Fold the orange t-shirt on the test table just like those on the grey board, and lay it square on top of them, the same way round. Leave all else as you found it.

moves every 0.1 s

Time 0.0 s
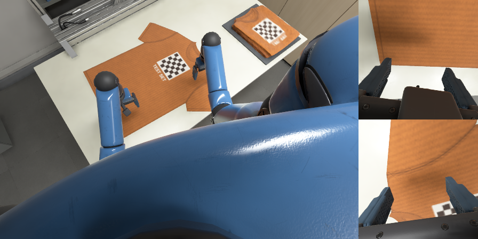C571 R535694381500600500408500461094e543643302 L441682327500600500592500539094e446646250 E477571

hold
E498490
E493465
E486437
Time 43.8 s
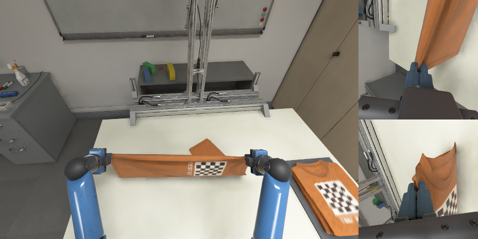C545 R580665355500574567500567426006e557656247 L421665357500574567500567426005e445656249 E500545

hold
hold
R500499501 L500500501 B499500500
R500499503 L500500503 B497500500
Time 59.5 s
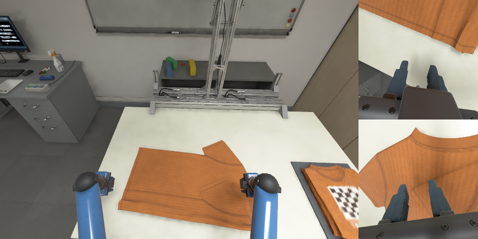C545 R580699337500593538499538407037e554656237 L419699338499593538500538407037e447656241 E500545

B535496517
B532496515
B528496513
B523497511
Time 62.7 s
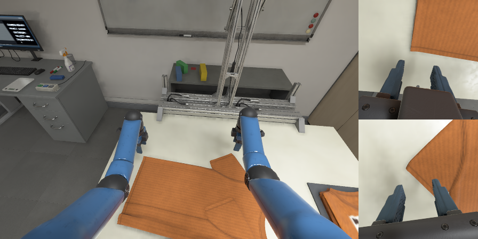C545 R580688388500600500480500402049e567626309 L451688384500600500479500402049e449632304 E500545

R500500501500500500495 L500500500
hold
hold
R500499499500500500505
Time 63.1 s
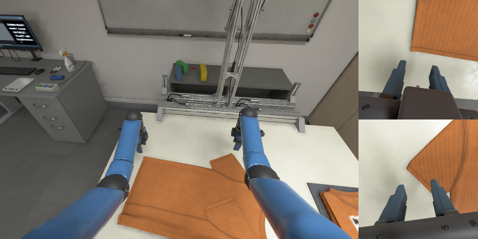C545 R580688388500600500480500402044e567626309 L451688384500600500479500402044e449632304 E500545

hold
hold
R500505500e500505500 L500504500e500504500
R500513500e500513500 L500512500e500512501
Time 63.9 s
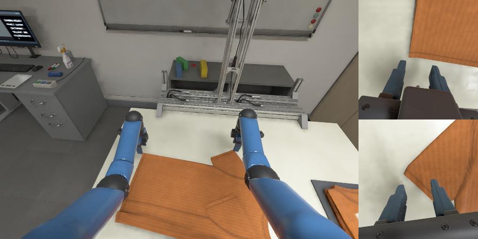C545 R580691388500600500480500402044e567625309 L451690384500600500479500402044e449631304 E500545

R500518500e500520500 L500518500e500520500
R500517500e500521500 L500518500e500520500
R500513500e500521499 L500514500e500520500
R500506500e500513499 L500506500e500513500
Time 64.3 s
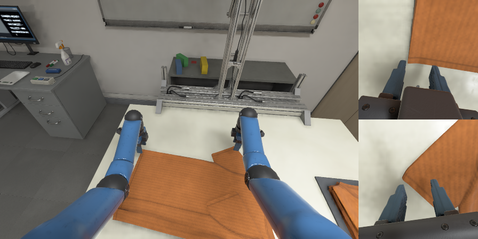C545 R580688388500600500480500402044e567625309 L451689384500600500479500402044e449631304 E500545

hold
hold
hold
hold
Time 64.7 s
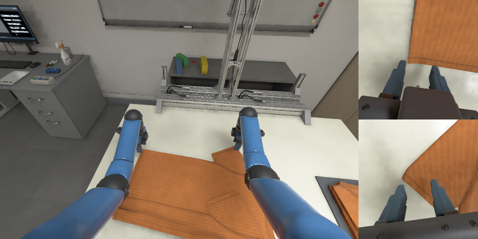C545 R580688388500600500480500402044e567626309 L451688385500600500479500402044e449632305 E500545

R500506500500500500503 L500505500500500500503
R500511500500500500497 L500511500500500500497
R500514501 L500514500
R500515501500500500496 L501515500500500500496
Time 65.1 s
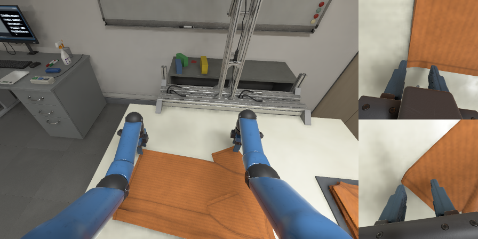C545 R580693388500600500480500402041e567625310 L451693384500600500479500402040e449632304 E500545

R500515500500500500506 L501515500
R501515500 L500515499
R501514501 L500513499
R500511501 L500511500
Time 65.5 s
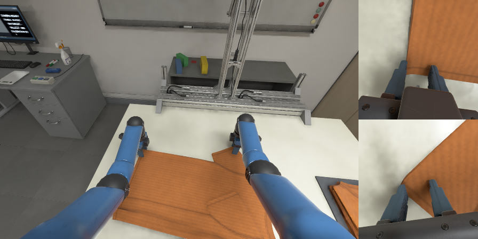C545 R581700389500600500480500402040e567623312 L451700384500600500479500402040e449631305 E500545

R500506501 L500506500500500499503
R500502500500500500503
R500499499500500500503
R500499500500500500496 L500500499500500500496
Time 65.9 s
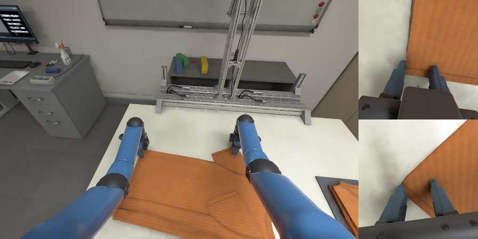C545 R581701389500600500480500402043e568622313 L451701384501600500479500402043e449631305 E500545

hold
L500500500500500500495
hold
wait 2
R500500499
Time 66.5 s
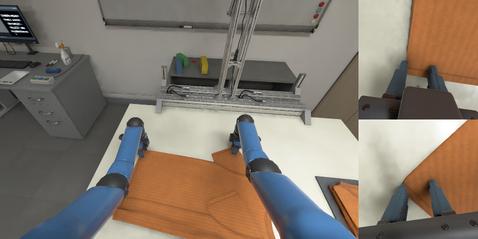C545 R581701389500600500480500402039e568621313 L451701384501600500479500402038e449631305 E500545

R500502499 L500501500
R500503500
R500503500 L500501500
R500503500
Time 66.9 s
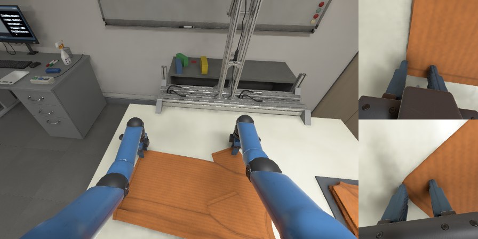C545 R581702389500600500480500402039e568621313 L451701384501600500479500402038e449631305 E500545

R500504499 L500501500
L500502500
hold
hold
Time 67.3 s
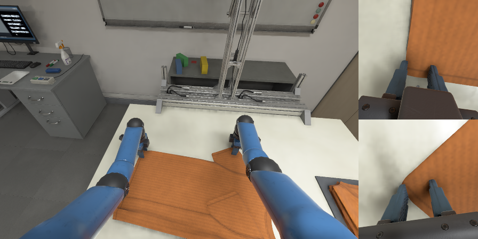C544 R581702389500600500480500402039e568621314 L451702385501600500479500402038e449631306 E500545

R500504499 L501501500
L501502500
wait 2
L500502501
hold
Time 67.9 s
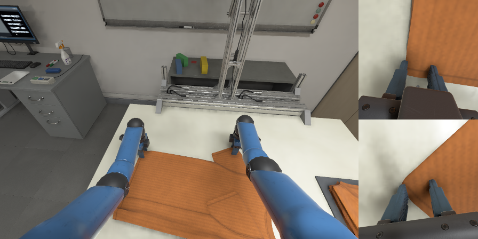C544 R581702390500600500480500402039e568621314 L451702385500600500479500402038e449631306 E500545

R500505499 L500502500
hold
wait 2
R500505499500500500495 L500503500500500500496
R500505498
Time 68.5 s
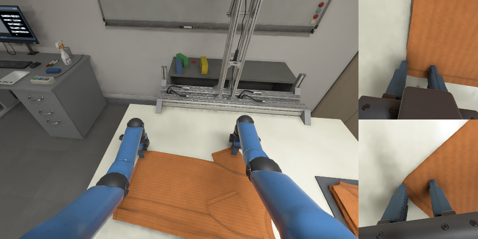C544 R581702390500600501480501402037e568621314 L451702385500600500479500402038e449631306 E500545

R500505497499500500490 L500502499499500500490
L500503498499500500490
R499504497500500500497 L500503498
L500502498500500500497
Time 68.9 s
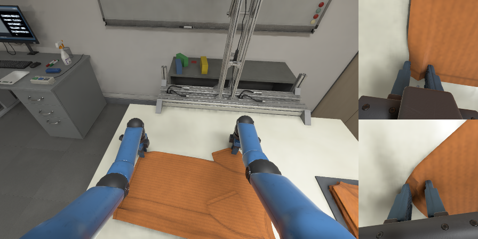C544 R581702389500600501480501402027e568622313 L451702384500600500479500402026e449631306 E500545

R499505497499500500496 L500502498500500500494
R499505496 L499502498
R499505496499500500496 L499503498500500500496
L500503498
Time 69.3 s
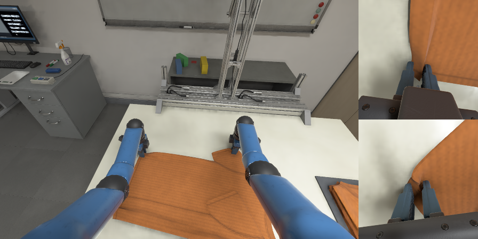C544 R580702388500600500480500402019e567623312 L451702383500600500479500402018e449632304 E500545

R500505497500500500496 L500502498500500500497
R499505496 L500502498
R499505496499500500496 L500502498499500500495
R499505496 L500503498
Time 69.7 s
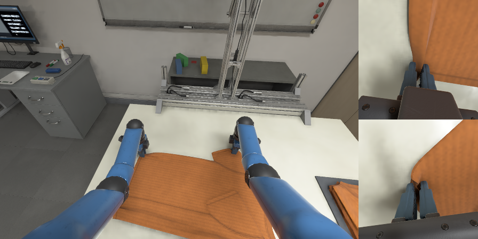C544 R580702388500600501480501402012e567625311 L450702383500600500479500402011e449633304 E500545

R500505496499500500497 L499503498500500500497
L499503497
R499505496499500500497 L500503497500500500497
L500502498
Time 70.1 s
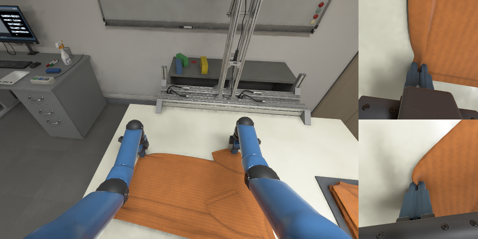C544 R580702387500600501480501402003e567626310 L450702382500600501479501402005e449634302 E500545

R499505497 L500503498
hold
hold
L500503499499500500500
R500506497
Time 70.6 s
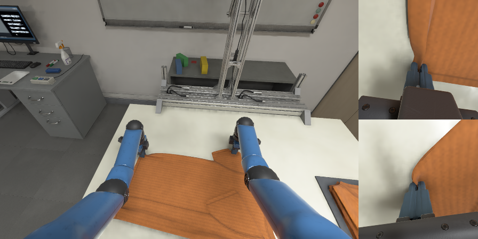C544 R580702387500600501480501402003e567626309 L450702382500600500479500402005e449634302 E500545

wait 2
L500502499
hold
L500503500
R500505497
hold
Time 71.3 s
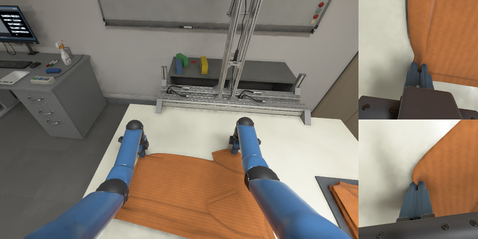C544 R580702386500600501480501402003e567627309 L450702382500600500479500402005e449634302 E500545

R500506498
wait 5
R500505498
hold
hold
R500506498
hold
hold
hold
R500505498
hold
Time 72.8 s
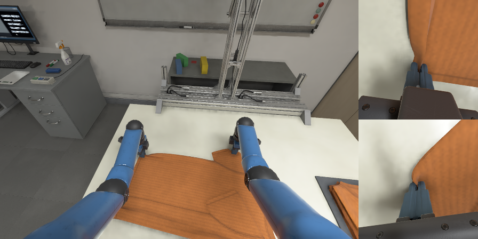C544 R580702386500600501480501402003e567626309 L450702382500600500479500402005e449634302 E500545

R500506498
hold
hold
L500504500
hold
hold
L500503500
hold
L500504500
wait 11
L500503500
hold
L500504500
hold
hold
hold
L500503500
hold
hold
R499499498500500500500 L499501500501500500500
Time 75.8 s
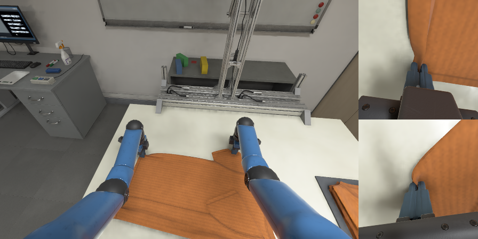C544 R580702386500600500480501402003e567626309 L450702382500600500479500402005e449634302 E500545

R499492497501500500500 L499499500503500500500
R500487497503500500500 L499496499504500499500
R500483497504500500500 L499494498505500499500
R499482495503500499500 L500494498505500499500
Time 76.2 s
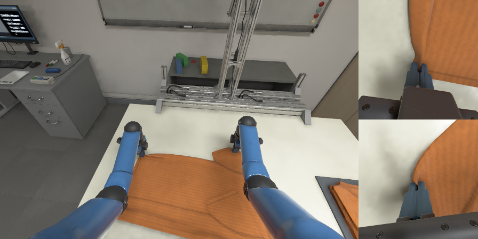C545 R580695384501600505480505402003e566632303 L450700381501600507480507402005e448638297 E500545

R499482494503500499500 L500493498505500499500
R498482493504500499500 L499494498505500499500
R498481491504500499500 L499494498506500499500
R498481489504500499500 L499493497506500499500
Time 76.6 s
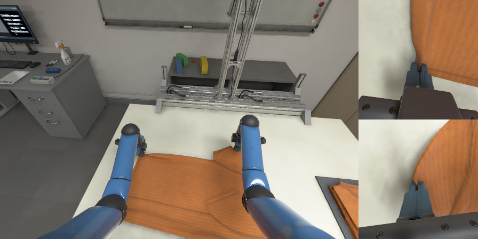C545 R579687381502599511480511403003e565637297 L450697380503599515480516403005e448642291 E500545

R497480487504500499500 L499493496506500498500
R496480484504500499500 L499493496506500498500
R496481483504500499500 L499493495507500499500
R496482481504500499500 L499494494507500499500
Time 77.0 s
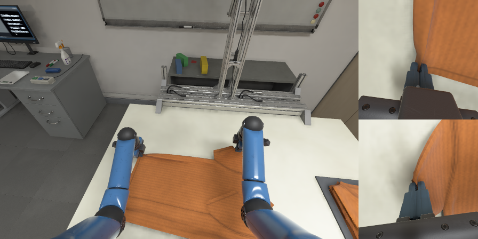C545 R577678374504598518480518404003e563643289 L449694378505597525480526405005e447646285 E500545

R496482479505500499500 L499494494507500499500
R495482476505500499500 L499493493507500498500
R495484474505500499500 L499493492507500498500
R494485472505500499500 L498494492507500499500
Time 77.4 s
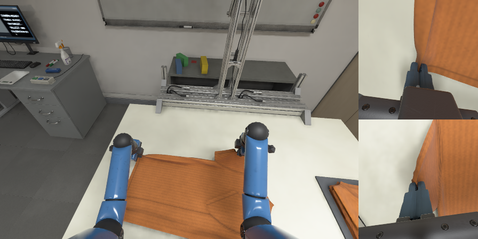C545 R575670363506596526480527406003e561649278 L449691374507593535481536409005e447650276 E500545

R494487471505500499500 L498495492508500499500
R494490469505501499500 L498496492508500498500
R494493468505501499500 L498497491508500498500
R493495467505500499500 L498499491508500498500
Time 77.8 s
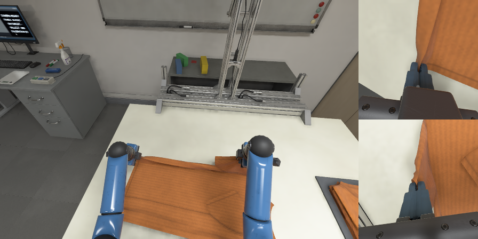C545 R572666349507594534480535408003e559653264 L448689371510588546482547414005e446653267 E500545

R493497467505500499500 L498500491508500499500
R493500467505500499500 L498499490508500499500
R493502466504500499500 L498500490507500498500
R493504466503500500500 L498501491504500499500
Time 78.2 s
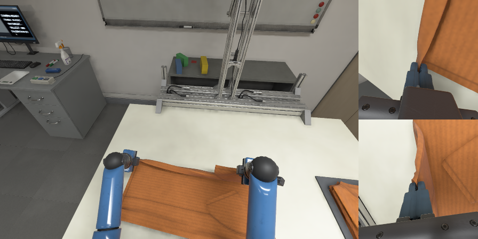C545 R569666334509591541481542411003e556656245 L447690366512583555484556419005e447655256 E500545

R493506468 L499502491
R493508470 L499502491
R494510470 L498503492
R494512472 L498503492
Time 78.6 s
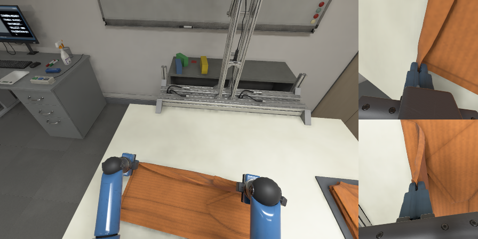C545 R566670320509591541481542411003e554655227 L446691363511582556483557419005e447655252 E500545

R494513473 L498503492
R495514475 L499504493
R496514478 L499504494
R496516480 L499504495
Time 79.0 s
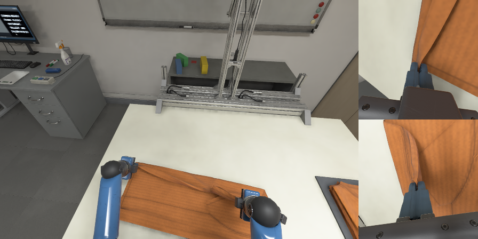C545 R564676309509591541481542411003e553650212 L446692360511582556483557419005e447656249 E500545

R496517482 L499505495
R497517484 L499505495
R497517486 L499504496
R497517488 L499505497
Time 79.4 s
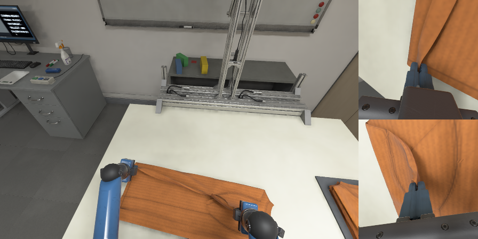C545 R562684302509591541481542411003e553646201 L445694358511582556483557419005e447656247 E500545

R498517490 L499505497
R498516492 L500504498
R499516494 L500504499
R499515495 L500504499
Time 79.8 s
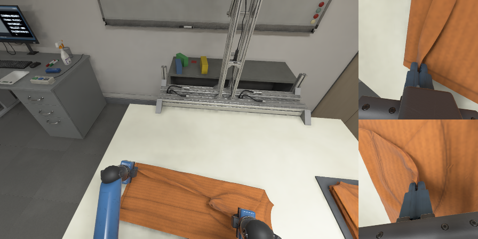C545 R562692299508591541481542411003e554643196 L445697357511582555483557419005e447656245 E500545

R499514496 L500504499
R500513498 L500504499
R500512499 L500503499
R500507499
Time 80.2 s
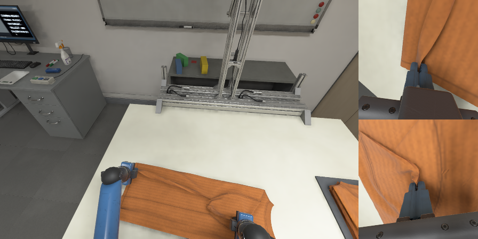C545 R561697298508591541481542411003e554642194 L445698357511582555483557419005e447656245 E500545

R500502499
hold
R500500500
hold
L500500501
hold
L500500500
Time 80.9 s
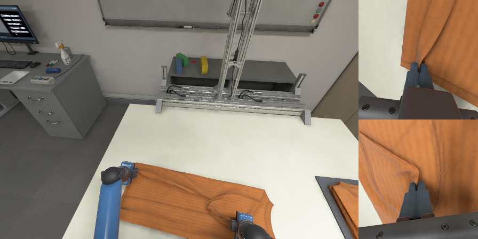C545 R561697298508591541481542411003e554642194 L445698357511582555483557419005e447656245 E500545

hold
L499500499
L499499497
R500499500500500500527 L500498497501500500525
R500498500 L500498498
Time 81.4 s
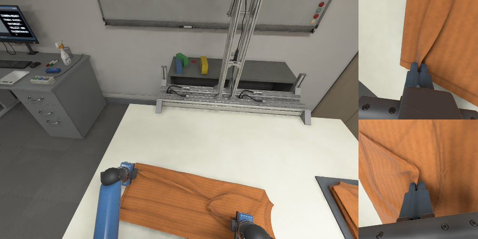C545 R561697298508591541481542411003e554642194 L445698356511582556483557420005e448656244 E500545

R500497500
L500499500
hold
hold
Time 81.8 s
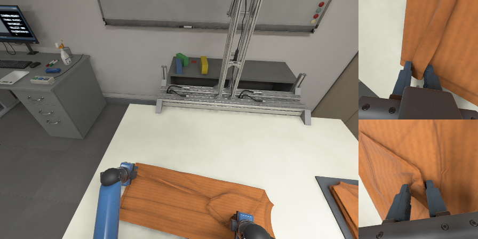C545 R561697298508591541481542411030e554642194 L445697356511582556483557420030e448656244 E500545

hold
hold
hold
R500500500
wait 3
R500500501497499500500 L500500501497500500500
R500500501495499501500 L500500501495500501500
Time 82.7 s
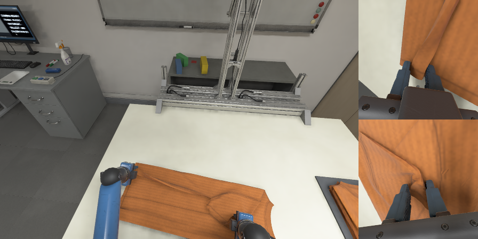C545 R561697299508592539481540410030e554643196 L445697356511583555483556419030e447656245 E500545

R500500501495500501500 L500500502494500501500
R500501501494500501500 L500500502493500501500
R500501501493500501500 L500501501493500502500
R500500500493500501500 L501500500493500502500
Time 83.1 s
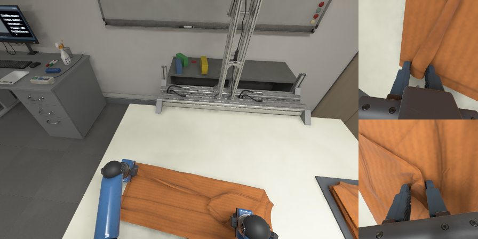C545 R561697299507595531481532407030e553646201 L445698357509588546482547414030e447656250 E500545

R500500499492500502500 L500500500492500501500
R500501498492500502500 L500500500491500501500
R500501498493500501500 L500500499491500502500
R500500498493500501500 L499500498491501502500
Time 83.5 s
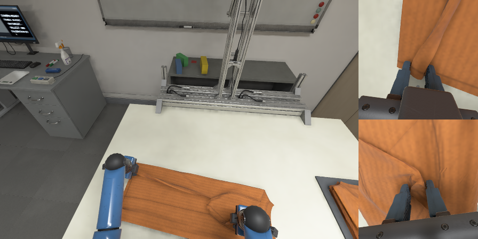C545 R561697298504598520480520404030e553649207 L445698356507594535481535408030e447655257 E500545

R499500495494500501500 L499500498491501502500
R498500492496500501500 L500500497491500502500
R498500489497500501500 L500500495493500501500
R498500487498500500500 L498500492496500501500
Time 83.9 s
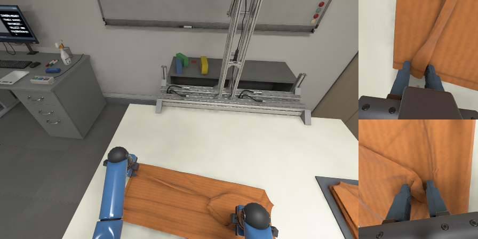C545 R561698295503599513480513403030e553649208 L445698355505597522480523405030e446654263 E500545

R497500486498500500500 L497501488496500501500
R497500485498500501500 L497501486497500500500
R497500484 L497500485498500500500
R497500484499500500500 L497500485498500501500
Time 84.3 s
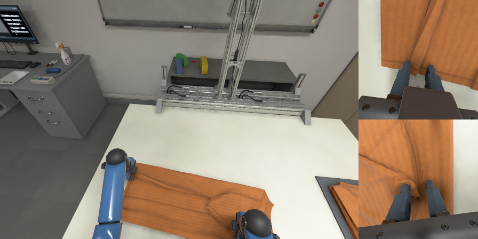C545 R560698288502599511480511403030e553647203 L443698349504598518480519404030e446654260 E500545

R497500485 L497500484
R497500486 L496500483499500500500
R498499490501500500500 L497500484
R499498494 L497499487
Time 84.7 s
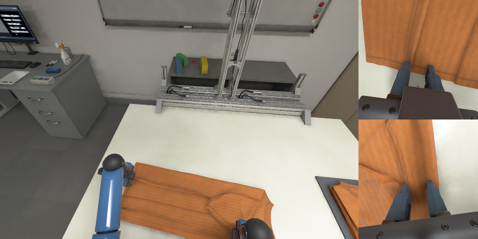C545 R558697283502599511480511403030e554643197 L442698342504599517480517404030e447655254 E500545

R499496495501500500500 L498498490
R499494496502500499500 L498496492
R499492497502500499500 L499494493
R499490497502500500500 L499490495
